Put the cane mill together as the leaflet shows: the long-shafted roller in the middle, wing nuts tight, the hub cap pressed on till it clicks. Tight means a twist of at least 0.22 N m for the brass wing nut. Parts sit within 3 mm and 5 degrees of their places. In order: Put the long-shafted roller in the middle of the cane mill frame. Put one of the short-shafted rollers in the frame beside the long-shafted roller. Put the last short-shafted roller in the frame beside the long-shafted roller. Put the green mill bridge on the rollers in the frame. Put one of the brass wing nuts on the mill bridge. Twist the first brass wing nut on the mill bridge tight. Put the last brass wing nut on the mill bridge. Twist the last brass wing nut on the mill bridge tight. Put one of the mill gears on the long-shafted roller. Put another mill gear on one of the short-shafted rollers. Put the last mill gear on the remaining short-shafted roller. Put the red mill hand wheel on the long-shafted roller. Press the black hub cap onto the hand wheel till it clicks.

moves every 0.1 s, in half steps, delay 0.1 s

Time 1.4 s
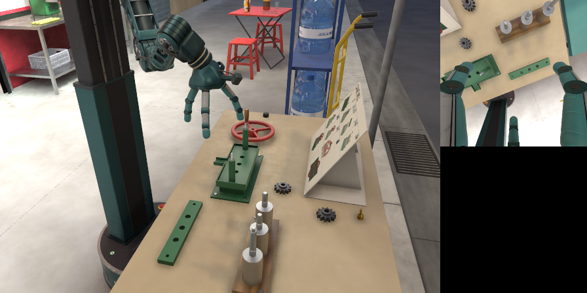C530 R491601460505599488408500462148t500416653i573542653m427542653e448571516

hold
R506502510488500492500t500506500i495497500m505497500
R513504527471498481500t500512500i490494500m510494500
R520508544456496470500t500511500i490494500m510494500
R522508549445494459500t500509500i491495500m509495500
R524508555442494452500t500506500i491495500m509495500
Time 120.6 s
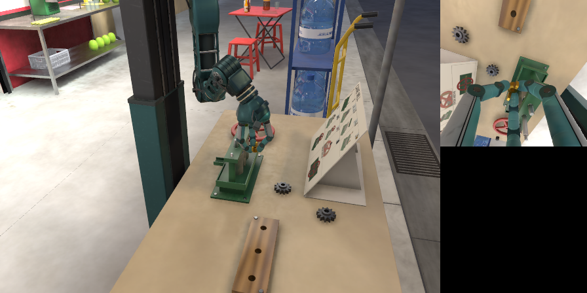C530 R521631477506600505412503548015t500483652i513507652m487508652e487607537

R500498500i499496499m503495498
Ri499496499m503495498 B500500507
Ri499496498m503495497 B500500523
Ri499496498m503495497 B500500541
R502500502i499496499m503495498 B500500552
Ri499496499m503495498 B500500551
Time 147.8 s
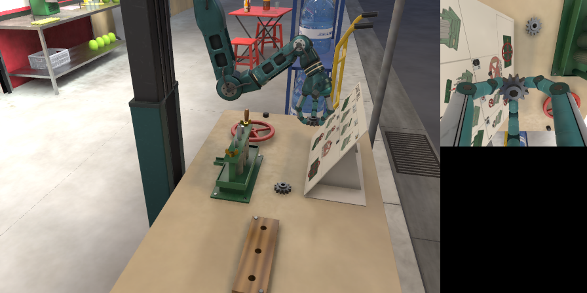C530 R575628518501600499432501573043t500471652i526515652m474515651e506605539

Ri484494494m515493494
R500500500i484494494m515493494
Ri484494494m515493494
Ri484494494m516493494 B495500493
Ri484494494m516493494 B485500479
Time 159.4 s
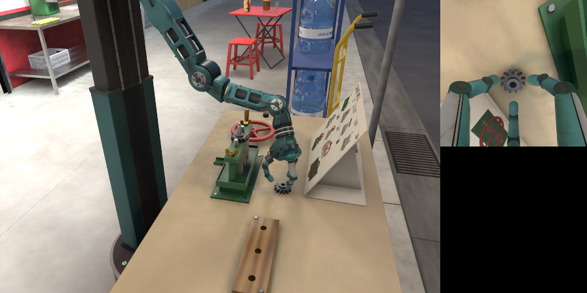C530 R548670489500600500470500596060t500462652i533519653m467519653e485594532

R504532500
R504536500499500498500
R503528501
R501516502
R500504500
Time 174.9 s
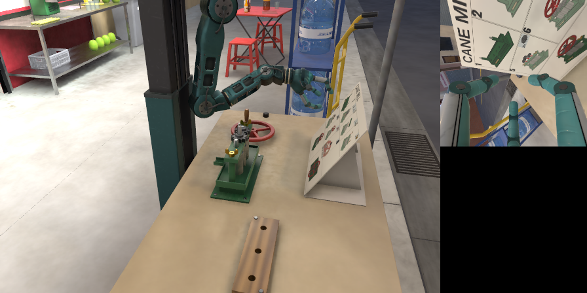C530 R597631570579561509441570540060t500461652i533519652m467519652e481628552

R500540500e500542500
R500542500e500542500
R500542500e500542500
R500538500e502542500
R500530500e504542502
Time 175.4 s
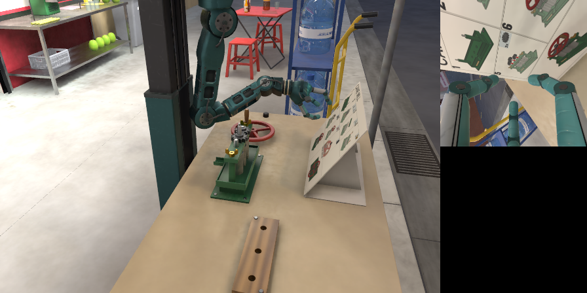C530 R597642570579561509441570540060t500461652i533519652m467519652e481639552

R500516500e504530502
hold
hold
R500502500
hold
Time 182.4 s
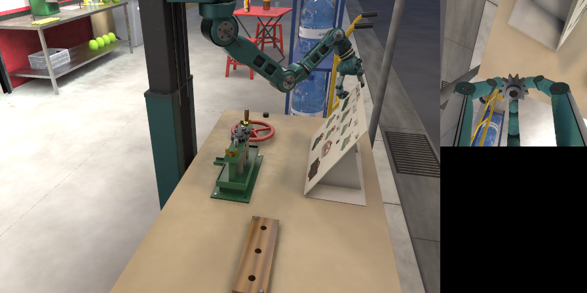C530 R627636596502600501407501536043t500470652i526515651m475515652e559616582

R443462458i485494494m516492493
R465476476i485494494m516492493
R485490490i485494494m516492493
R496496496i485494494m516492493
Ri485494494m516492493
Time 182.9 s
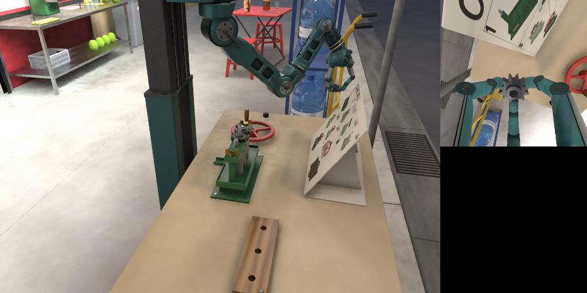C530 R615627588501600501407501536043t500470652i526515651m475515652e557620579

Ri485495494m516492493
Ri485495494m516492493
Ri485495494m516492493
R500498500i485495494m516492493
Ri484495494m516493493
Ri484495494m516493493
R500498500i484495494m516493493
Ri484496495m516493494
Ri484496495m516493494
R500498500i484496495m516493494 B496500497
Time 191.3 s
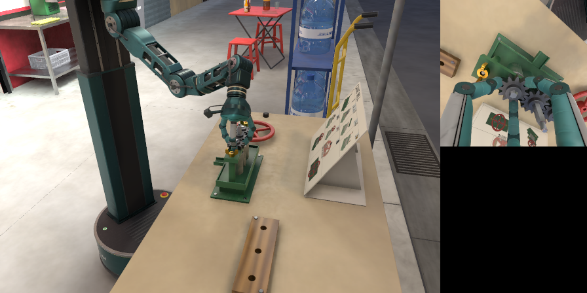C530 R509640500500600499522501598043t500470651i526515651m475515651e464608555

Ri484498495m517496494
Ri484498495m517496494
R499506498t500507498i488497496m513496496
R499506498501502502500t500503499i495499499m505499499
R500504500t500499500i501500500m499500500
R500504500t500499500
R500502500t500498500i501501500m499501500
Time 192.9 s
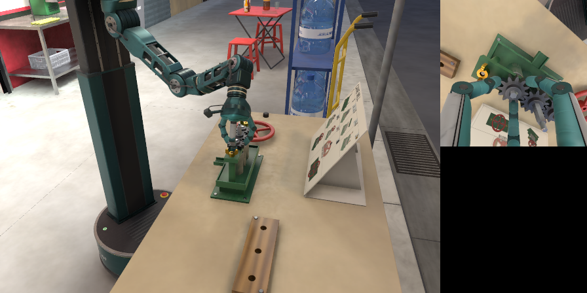C530 R509639500500600500523500597051t500465651i529517652m471517652e465607555

R492442513473492470500t500499501i503502501m498501501
R489452523462490461500
R489462526453492453500
R490472530448492446500
R489476533448490446500
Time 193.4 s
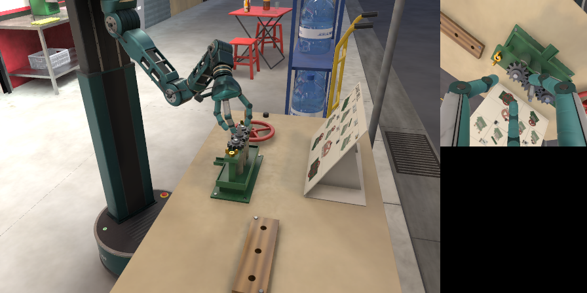C530 R508625503528592474520521596062t500461653i534520653m466520653e457621563

R489478546450488452500
R490478560457486462500
R493484585469478478500
R498494608479470495500
R508514618485464506500
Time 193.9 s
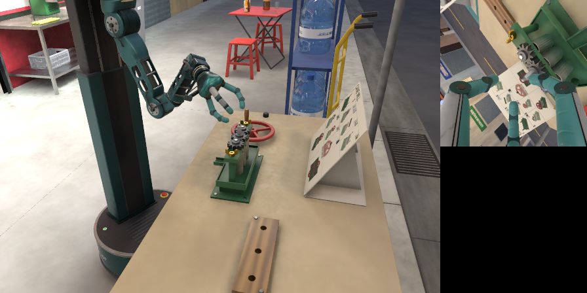C530 R506618517562559449521550584062t500461653i534520653m466520653e435641583

R518534619486462508500
R529550613488462507500
R537560607489462506500
R545566601489462506500
R548570596489462506500
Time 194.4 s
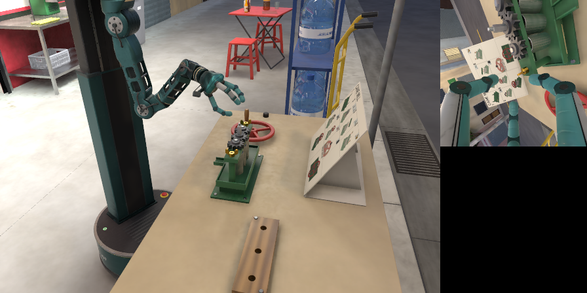C530 R512627547573557464491561579062t500461653i534520653m466520653e419646595

R552574594491464504500
R552576591491466504500
R549574586494468512500
R545568578496470525500
R541554562502476546500
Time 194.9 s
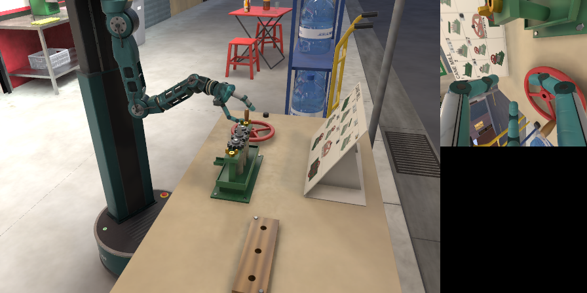C530 R525646572578560482464566566062t500461653i534520653m466520653e413647598

R533542545505480564500
R526532535506482572500
R521526529506484575500
R518524524506486572500
R515526521505486568500
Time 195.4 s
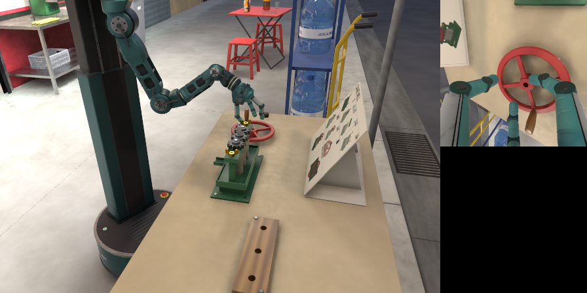C530 R533658585537593496425532558062t500461653i534520653m466520653e439640598

R509528513504490549500
R505526506502494526500
R500520503502496509500
hold
hold
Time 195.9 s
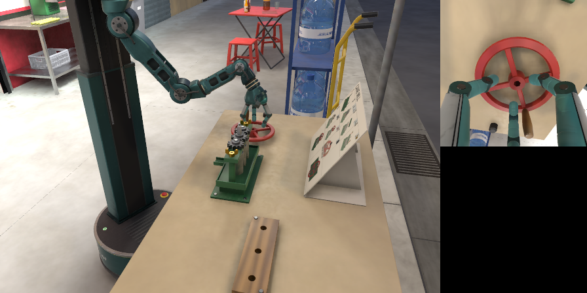C530 R534665588500600500414500551062t500461653i534520653m466520653e457631598

hold
R502524499
R503546500498500501500
R503550500
R501540502
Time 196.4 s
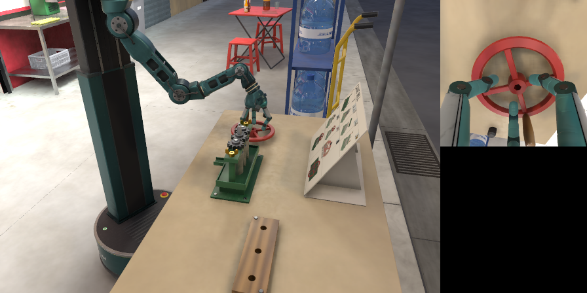C530 R534670588500600500414500551062t500461653i534520653m466520653e456631598

R500524500
hold
R500500500
hold
Rt500503500i497498500m503498500
Rt500505500i495497500m505497500
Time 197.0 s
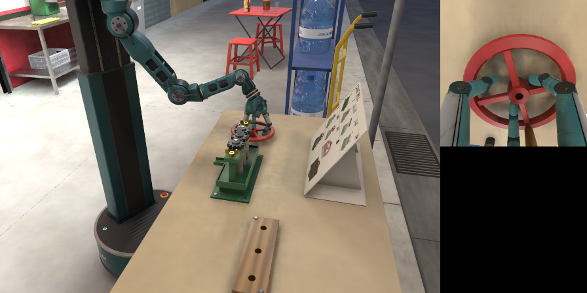C530 R534675588500600500414500551062t500461653i534520653m466519653e455632598

Rt500505500
Rt500505500i495497500m505497500
Rt500505500i495497500m505497500
Rt500505500i495497500m505497500
Rt500505500i499500500m501500500
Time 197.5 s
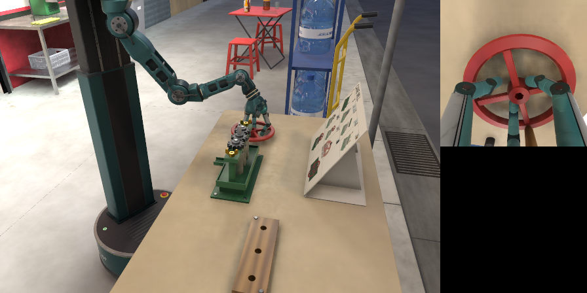C530 R534675588500600500414500551046t500469653i528516653m473516653e455632598

Rt500505500
Rt500505500
Rt500505500
Rt500505500
Rt500505500
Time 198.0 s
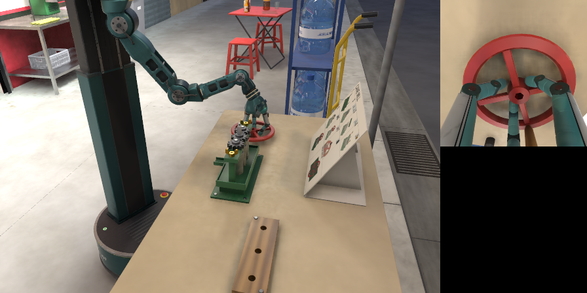C530 R534675588500600500414500551042t500477653i528516653m472516653e455632598

Rt500505500
Rt500505500
Rt500503500
Rt500509495i485491494m515492494
Rt500519489i472484486m527484486
Rt500526483i464480478m535480478
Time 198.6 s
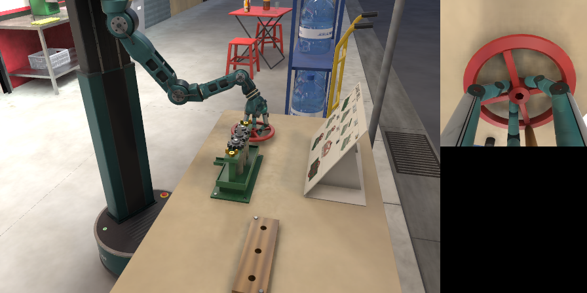C530 R534676588500600500414500551035t500483652i527515653m474515652e455632598

hold
Rt500524485
hold
hold
R499474498500502500500
R497446492500506500500
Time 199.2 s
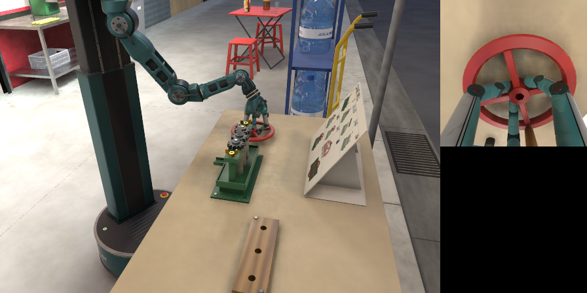C530 R534676588500600500414500551034t500484651i526515652m475515652e455632598

R495414476500510497500
R487394462500514500500
R484384447500516500500
R481386437500516500500
R478392427501518502500
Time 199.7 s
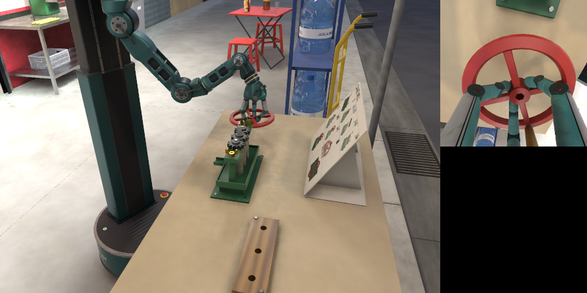C530 R532655581500600500419500559034t500485651i526515652m475515652e460629595

R476398421501518502500
R475406412501520502500
R473418403500520500500
R470430395500520500500
R469440391500518503500
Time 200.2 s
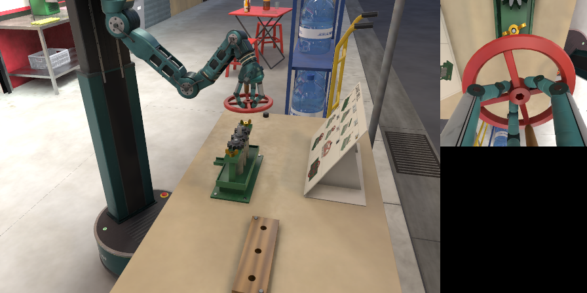C530 R526630560500600500430500572034t500485651i526515652m475515652e468619583

R470454385500518503500t500523486i465481478m534482479
R472466381500518500500i465481478m534482479
R470478378500518500500i465481478m534482479
R471486380500518500500i465481478m534482479
R474494395500516500500i465481478m535482479
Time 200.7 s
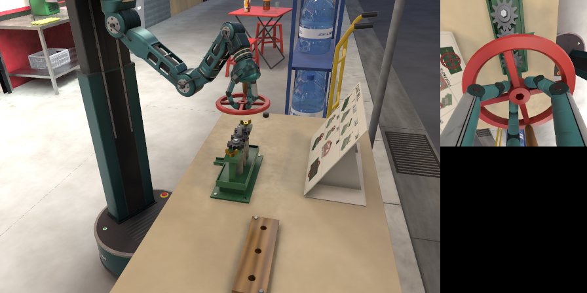C530 R518620529499600501443499582034t500485651i526515652m475515652e468610565

R481498417500514500500i465481478m535482479
R489504448500510500500i465481478m535482479
R495508476500508500500i464481478m534482479
Ri464481478m534482479
R498500501i464481478m535482479
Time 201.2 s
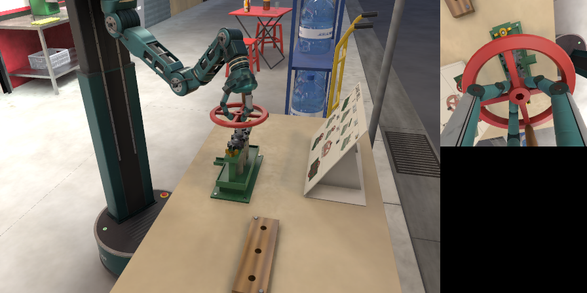C530 R513621510499600501453498588034t500485651i526515652m475515652e465606555

Ri464481478m535482479
Ri464481478m535482479
Ri464481478m535482479
Ri464481478m535483479
Ri464481478m535483479
Ri464481478m535483479
Ri464481478m535483479
Ri464481478m535483479
Ri464481478m535483479
R498494501t500523487i464482478m535483479
Ri464482478m535483479
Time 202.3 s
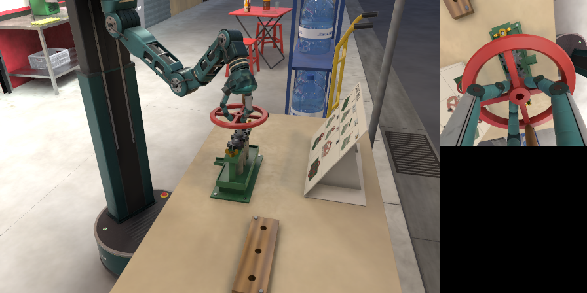C530 R513622510499600501454499589034t500485651i526515652m475515652e465606555

Ri464482478m535483479
Ri464482478m535483479
Ri464482478m535483479
R501498502i464482478m535483479
R503502500504498502500i464482478m535483479
R504506499505498504500i464482478m535483479
R502506499i464482478m535483479
R500506500i464482478m535483479
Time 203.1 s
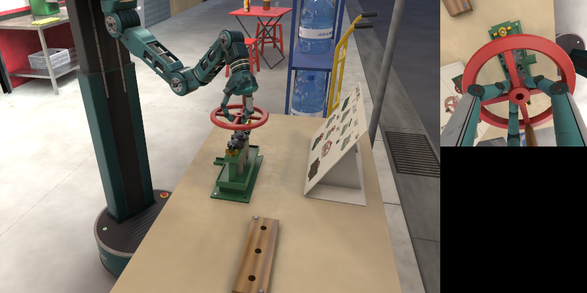C530 R514623510498600503453496588034t500485651i526515652m475515652e466605555

R498508501i464482478m535484479
R498508501i464482478m535484479
R498508501i464482478m535484479
R498508501i464482478m535484479
R498508501i464482478m535484479
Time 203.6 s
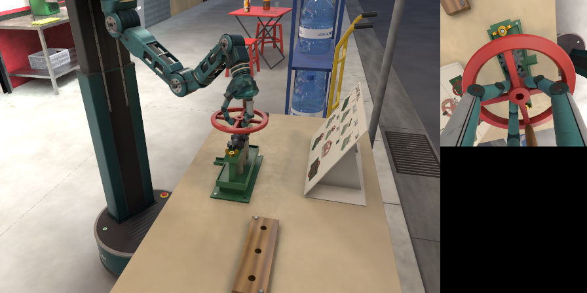C530 R514626510497600503453496588034t500485651i526515652m475515652e465607555

R500506500i464482478m535484479
R500506500i464482478m536484479
R498508501i464482478m536484479
R498508501i464482478m536484479
R498508501i464482478m536484479
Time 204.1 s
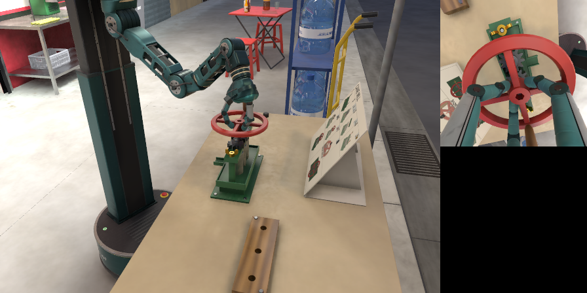C530 R514629510498600503453496588034t500485651i526515652m475515652e464608556

R498508501i464482478m536484479
R498508501i463482478m536484479
R500506500i463482478m536484479
R500506500i463482478m536484479
R498508501i463482478m536484479
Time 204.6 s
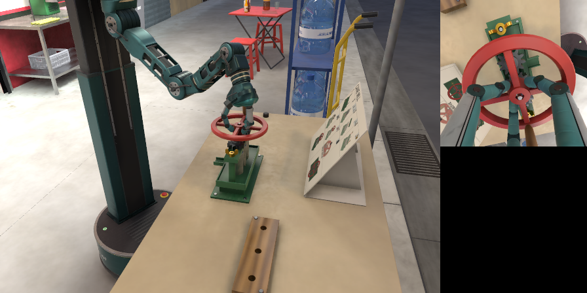C530 R514632510498600503453496588034t500484651i526515652m475515652e463610556

R498508501i463482478m536484479
R498504501t500522487i463482477m536484479
Ri463482477m536484479
Ri463482477m536484479
Ri463482477m536484479
R500506500500500500500t500519489i468484482m531485483
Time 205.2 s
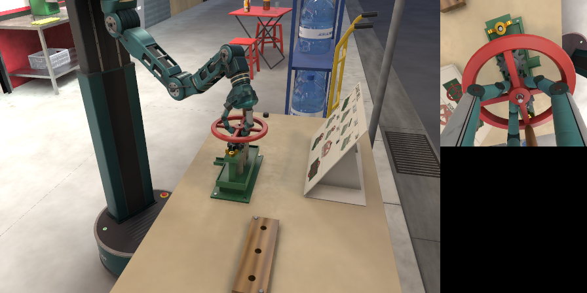C530 R514633510498600503453496588034t500484651i526515652m475515652e463611557

Rt500508496i485493495m514494495
R500504500t500499500i500500501m500500501
R500504500t500499500i501500500m499500500
R500504500t500499500i501501500m499501500
Rt500498499i501501499m499501499
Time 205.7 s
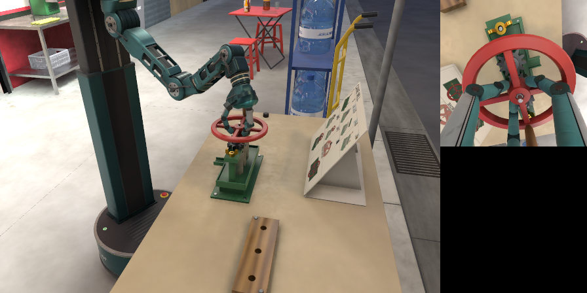C530 R514633510498600503453497588038t500482652i528516653m473516653e463611557

Rt500495500i503502500m497502500
Rt500483501i508505500m492505500
R500498500t500485501i506504500m493504500
Ri503501500m497502500
Rt500497500i498499500m501499500
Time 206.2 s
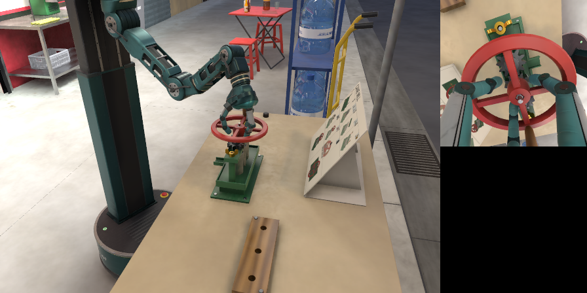C530 R514633510498600503453496588059t500467652i535520653m466520652e463611557

R500490500t500504500i496497500m504498500
R500464500i491495500m508495500
R500438503499500498500t500504500i495497500m504498500
R499418506494498492500t500503500i495497500m504498500
R497416512484496482500t500501500i498499499
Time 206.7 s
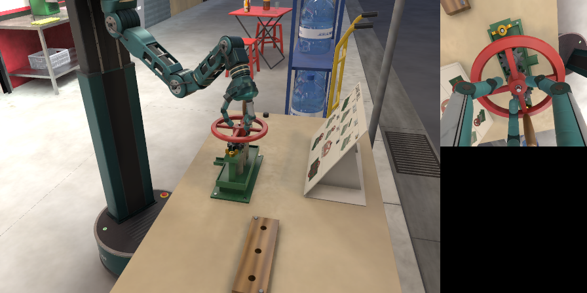C530 R514624510499600502453498588047t500470652i528516653m472516652e464608556

R495426524471496464500t500508498i488493496m512493496
R493444535463496453500t500501500i498499500m503498500
R493458545456494443500t500506498i492495497m508495497
R492470550455494439500t500497501i504502502m497502502
R493482562457492435500
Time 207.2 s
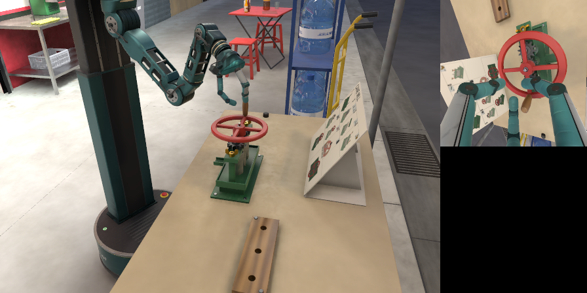C530 R514608517538588472457543580031t500476651i520512650m480512650e459619563

R496490575461490437500
R501502599474484455500
R505514618488480474500
R514532624501476487500
R521546623505474494500
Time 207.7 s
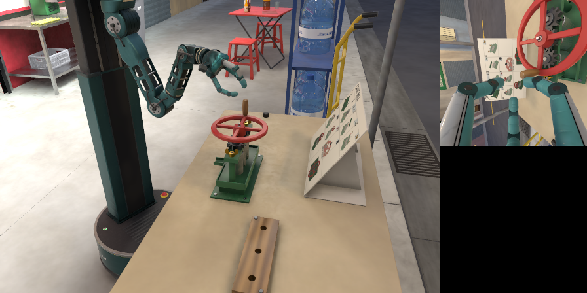C530 R515607541572558462473574561039t500472652i524514653m476514652e436641586

R526556620506474498500
R528560616504472499500
R532566611503472500500
R538570609503472500500
R541572606502472499500
